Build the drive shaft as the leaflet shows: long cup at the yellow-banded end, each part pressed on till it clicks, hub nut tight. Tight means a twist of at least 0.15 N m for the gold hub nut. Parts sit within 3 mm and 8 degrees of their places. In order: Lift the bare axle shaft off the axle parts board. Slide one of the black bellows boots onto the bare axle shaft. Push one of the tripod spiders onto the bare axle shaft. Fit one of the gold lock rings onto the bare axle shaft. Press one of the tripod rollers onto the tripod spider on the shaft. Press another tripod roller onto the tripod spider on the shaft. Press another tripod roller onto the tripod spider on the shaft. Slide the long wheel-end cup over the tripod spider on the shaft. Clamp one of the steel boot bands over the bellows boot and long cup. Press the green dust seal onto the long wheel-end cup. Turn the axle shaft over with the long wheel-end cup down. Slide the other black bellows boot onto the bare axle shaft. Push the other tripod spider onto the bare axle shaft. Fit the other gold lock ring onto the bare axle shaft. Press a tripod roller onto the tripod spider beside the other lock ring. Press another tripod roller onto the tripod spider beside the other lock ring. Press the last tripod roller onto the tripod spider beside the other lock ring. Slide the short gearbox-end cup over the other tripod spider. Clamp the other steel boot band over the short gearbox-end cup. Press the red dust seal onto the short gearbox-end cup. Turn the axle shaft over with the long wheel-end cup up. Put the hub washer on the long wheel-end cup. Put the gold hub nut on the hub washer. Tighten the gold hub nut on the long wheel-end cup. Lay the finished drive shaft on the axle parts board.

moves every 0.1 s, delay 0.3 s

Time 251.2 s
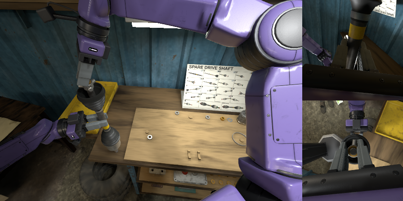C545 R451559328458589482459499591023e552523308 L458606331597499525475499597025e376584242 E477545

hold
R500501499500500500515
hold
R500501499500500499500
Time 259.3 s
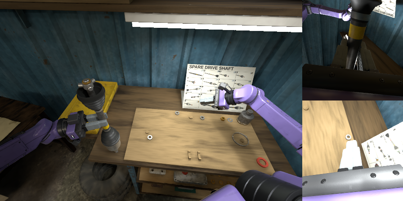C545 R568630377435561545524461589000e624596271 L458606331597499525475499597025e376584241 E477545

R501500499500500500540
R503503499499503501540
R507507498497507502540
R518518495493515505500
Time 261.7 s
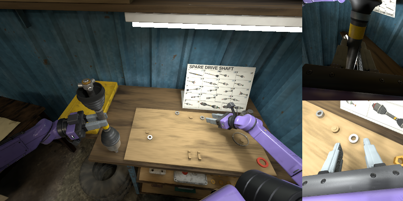C545 R589662375455561565583500556046e620609258 L458606331597499525475499597025e377584241 E477545

R489517517
R492513513
R495507508
R497504504
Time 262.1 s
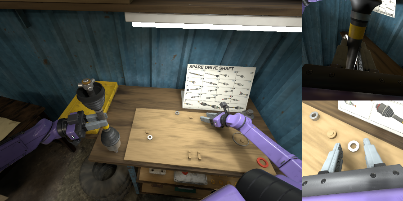C545 R584670383456562565583500556046e618611266 L458606331597499525475500597025e377584241 E477545

hold
R499501500500500500460
R499499500500500500460
R500499500500500500473
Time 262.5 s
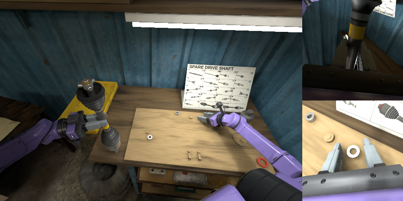C545 R582672386456562565583500556046e617613271 L458606331597499525475499597025e377584241 E477545

hold
hold
R500496499
R500490499
R499478498501499500500
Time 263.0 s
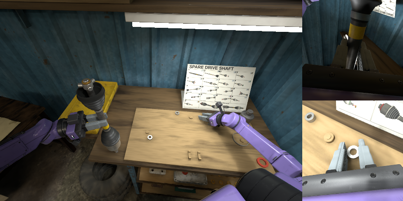C545 R582673386456562565583500556026e616613271 L458606331597499525475500597025e377584241 E477545

R497466496500497498500
R488454490500491494500
R477447483500484489500
R466443476499477484500
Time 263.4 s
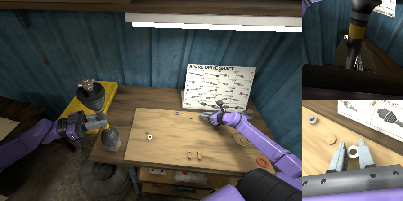C545 R582668386456562565583499556026e617611270 L458606331597499525475500597025e377584241 E477545

R460441472499472481500
R457440469500469481500
R455440468502468482500
R454440467504467483500
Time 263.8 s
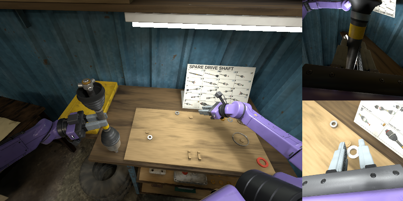C545 R574650380454568557570489571026e622601269 L458606331597499525475499597025e376584241 E477545

R453441467505466485500
R452442467506465486500
R452442468507464487500
R451443468510464488500
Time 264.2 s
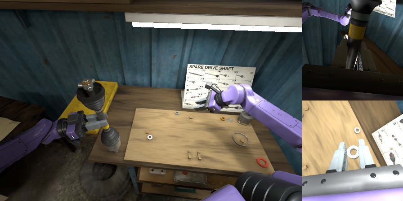C545 R558629370452577541534474590026e625592272 L458606331597499525475499597025e377584241 E477545

R450444468512464490500
R449445467514464490500
R448445467514464491500
R447446468516464490500
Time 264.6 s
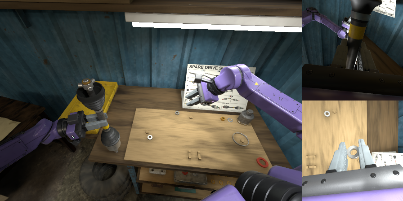C545 R541609359450582527490463592026e624585281 L458606331597499525475499597025e377584241 E477545

R446448469518465490500
R445449469520465490500
R444450469521465490500
R443451469522465489500
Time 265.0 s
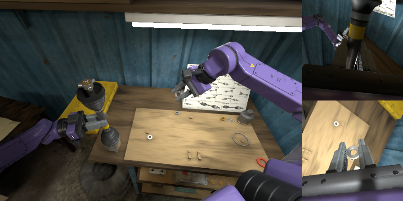C545 R523590348450584521448452571026e619573293 L458606331597499525475499597025e377584241 E477545

R442452470524466488500
R442454471525467487500
R441455471527468486500
R441457472528469485500
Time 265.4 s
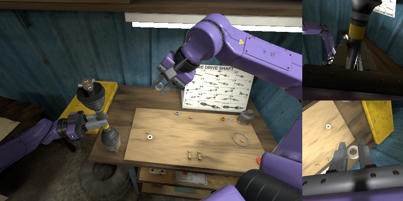C545 R503573338453586522420448530026e608556304 L458606331597499525475499597025e377584241 E477545

R441458472529470483500
R441461473529471482500
R443464475529473482500
R453478479525478485500
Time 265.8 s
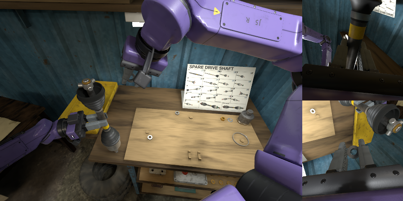C545 R483558328459585532409463481026e589535308 L458606331597499525475499597025e377584241 E477545

R466493485519484489500
R481510492511491494500
R493520497505495498500
R500521500
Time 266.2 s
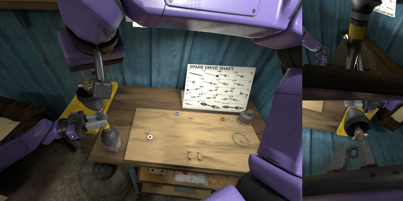C545 R464548320465581547416494447026e568520303 L458606331597499525475499597025e377584241 E477545

R501514500
R501507499
hold
hold
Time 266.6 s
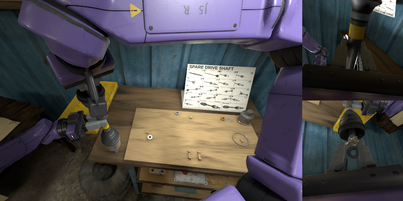C545 R461554319464578550419501441026e563519302 L458606331597499525475500597025e376584241 E477545

hold
hold
hold
hold
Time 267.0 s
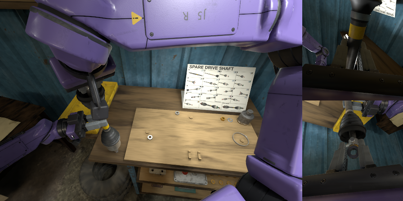C545 R461555319464579550419501441026e564519303 L458606331597499525475499597025e377584241 E477545

hold
R500499498
hold
hold
R501499499
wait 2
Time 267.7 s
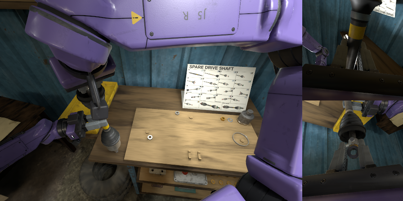C545 R461555319464579550419501441026e563519303 L458606331597499525475499597025e377584241 E477545

R500503500
R500509501501500501500
R499517503
R499523505502499501500
R498524506502499501500
R498520505
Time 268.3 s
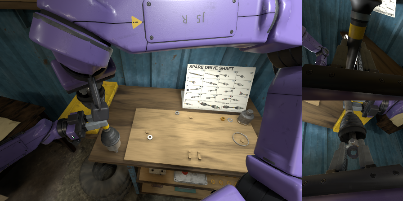C545 R461557319464578551419500441026e563519303 L458606331597499525475499597025e377584241 E477545

R498512504501499501500
R498505503
R497501504
R496500504
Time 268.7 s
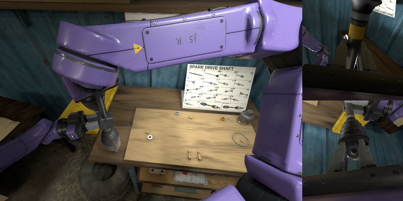C545 R460564321463577552419501441026e563522306 L458606331597499525475500597025e377584241 E477545

R496500504
R497500503
hold
hold
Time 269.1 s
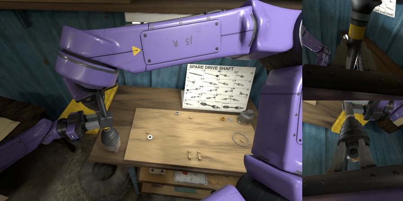C545 R459565323462577552420500440026e563522307 L457606331597499525475500597025e377584241 E477545

hold
R501500500500500500516
L501498499
hold
R500499499
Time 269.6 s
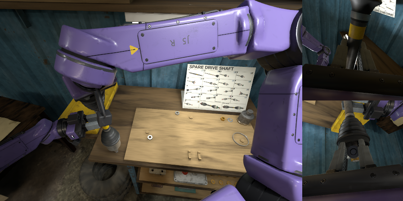C545 R458565324462577552420501440026e562522307 L458606331597499525475500597025e377584241 E477545

hold
R501495498
R502489496
R504476493
R506462492498502501518
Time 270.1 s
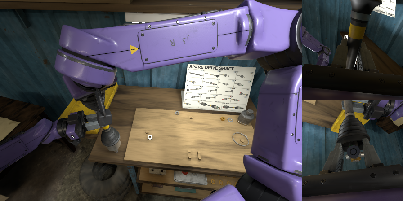C545 R458566324462577552420501440042e562523307 L458606331597499525475500597025e377584241 E477545

R506448493493507503500
R505441496486515506500
R502439500478525510500
R499443503471533512500
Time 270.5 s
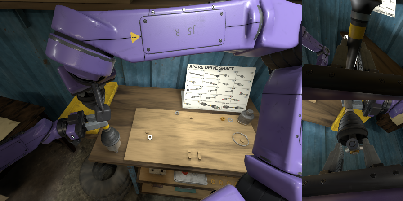C545 R459559323462577551420500441042e563521305 L458606331597499525475500597025e377584241 E477545

R496456506468539511500
R495472507467542508500
R494493508468544504500
R493511508470546500500
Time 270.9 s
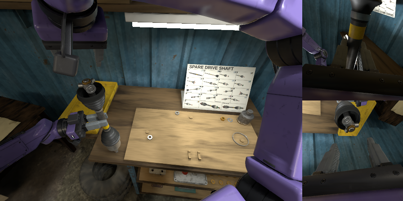C545 R460538323466584542408480466060e559517300 L458606331597499525475499597025e377584241 E477545

R492531509474547495500
R492545509477547491500
R492554508481542488500
R494554506486534488500
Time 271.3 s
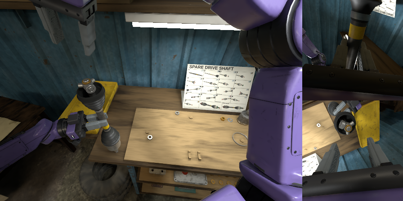C545 R458533325477595521408472526060e545516298 L458606331597499525475499597025e377584241 E477545

R496541503492522491500
R499525501496511495500
R501510499
R502503498500501500500
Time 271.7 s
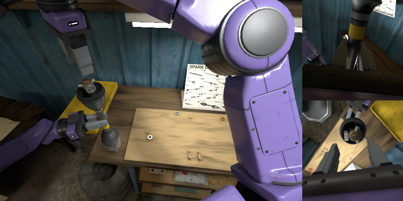C545 R455550328496600503433495574060e533521301 L458606331597499525475500597025e377584241 E477545

hold
R500499499
hold
hold
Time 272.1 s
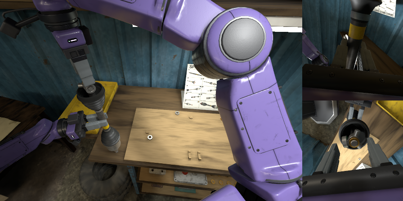C545 R454556329500600500440500580060e531524303 L458606331597499525475500597025e377584241 E477545

R501503499500501500500
R501508498500502500500
R501516498
R500520498501502500500
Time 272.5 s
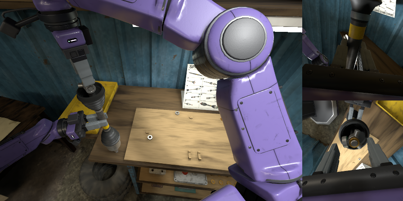C545 R454556329500600500441500580060e531524303 L458606331597499525475500597025e377584241 E477545

R500520499
R500515498
R501508499
R501503499500500500460
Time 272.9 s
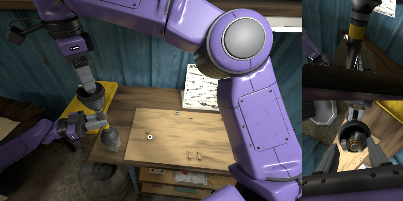C545 R454561329500600500442500582060e533525305 L458606331597499525475500597025e377584241 E477545

R501500499500500500460
R501500499500500500460
R500500499500500500490
R500500499500501500490
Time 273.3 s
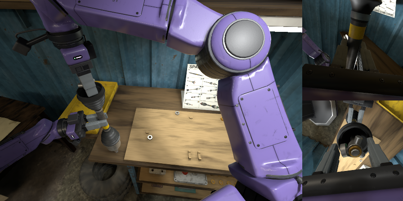C545 R454565329500600501443500582052e534526307 L458606331597499525475500597025e377584241 E477545

R500500499500507500490
R500500499500515500500
R500500499500529500500
R499500499500541500500
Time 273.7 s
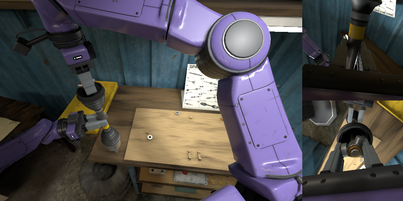C545 R454565329501600501443500582041e534526307 L458606331597499525475500597025e377584241 E477545

R499500499500550500500
R498500499501553500500
R498500499501554500500
R498500499501554500500
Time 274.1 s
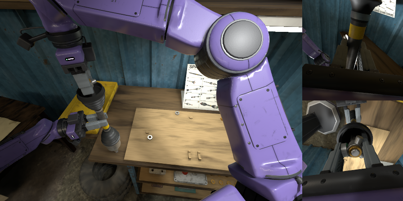C545 R454565328501600500477500597041e533526306 L458606331597499525475500597025e377584241 E477545

R498500500501554501500
R499500501501554501500
R499500501501554500500
R499500501500554500500
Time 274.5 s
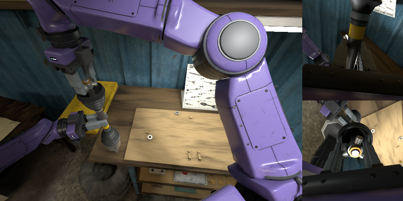C545 R453565328501600500534499594041e532526306 L458606331597499525475500597025e377584241 E477545

R499500501500554500500
R499500501501554501500
R500500501501553500500
R501500501501551500500
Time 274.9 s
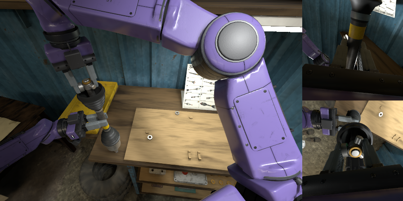C545 R452565329501600500588499547041e531526305 L458606331597499525475500597025e377584241 E477545

R501500501500542500500
R501500501500530500500
R501500500500516500500
R501500499500507500521
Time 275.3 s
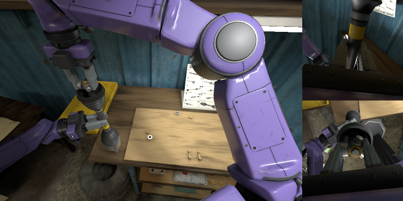C545 R452565330501600500599499485041e531526305 L458606331597499525475500597025e377584241 E477545

hold
R500499499
hold
R500499499
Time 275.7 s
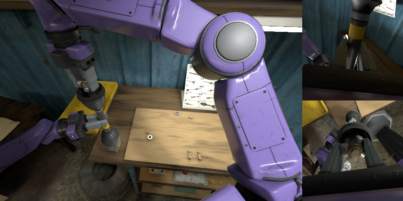C545 R453565330501600500594499465060e531526305 L458606331597499525475500597025e377584241 E477545

hold
hold
R501496499500498500500
R502490498500495500500
R505480496500487500500
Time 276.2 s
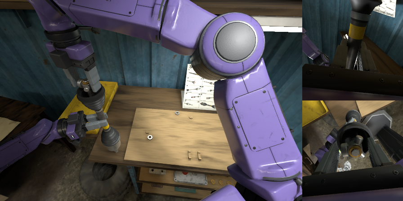C545 R452565330501600500594499465062e531526305 L458606331597499525475500597025e377584241 E477545

R510472492500480500500
R521473485500474500500
R534480479500472499484
R548496477499477496500e548484498
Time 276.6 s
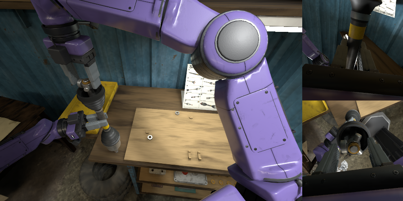C545 R453561329501600500597499474062e531525304 L458606331597499525475500597025e377584241 E477545

R559510477498485493500
R567522478498492491500
R570529479498497489500
R570534481498500488500
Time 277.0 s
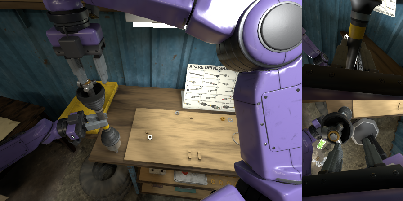C545 R465556323503600500600497504046e541520302 L458606331597499525475500597025e377584241 E477545

R570537484499501488500
R568542492500503487500
R565545500502504486500
R561549509504506485500
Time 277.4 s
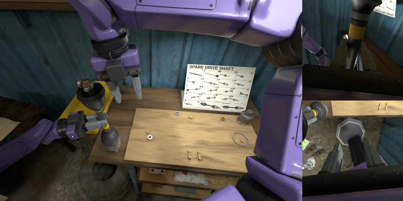C545 R489566316515599499598485509046e561519303 L458606331597499524476500597025e377584241 E477545

R555552516506507485500
R548555525508509486500
R540556533511511487500
R533556541514513488500
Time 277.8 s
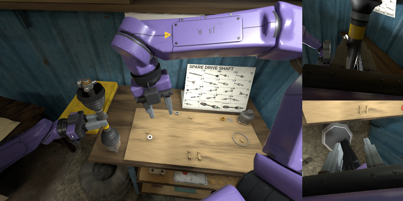C545 R511582317530595500595470503046e576523303 L458606331597499524476500597025e376584241 E477545

R526556547516514489500
R519555552519515490500
R514554555521516492500
R510553558523517493500
